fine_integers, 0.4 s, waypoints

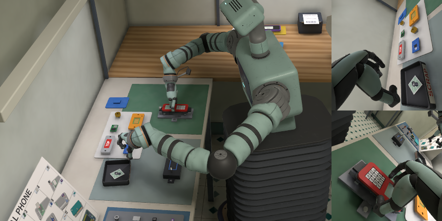R 380 -196 856, -4 1 -100, 26 97 0, 31, tips 13 10 91, 13 70 92, 5 37 53. L 608 154 943, 37 -7 -93, -39 89 -22, 31, tips 13 -10 91, 13 -69 91, 5 -37 62. Base. Camera 499 1518 2096, -4 -81 -59, -99 11 -9
37991,-19638,85568,-4065,-30715,-44,3081,1328,1007,9091,1277,6990,9216,508,3706,5345,60791,15378,94306,-6152,27078,-2130,3076,1276,-962,9076,1328,-6910,9134,500,-3686,6243,0,0,0

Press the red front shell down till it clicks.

37977,-19570,85729,-4072,-30786,-93,3172,1323,980,9085,1293,6994,9112,507,3690,6216,60799,15382,94298,-6148,27073,-2113,3108,1318,-943,9068,1323,-6925,9137,502,-3687,6254,16,3,1
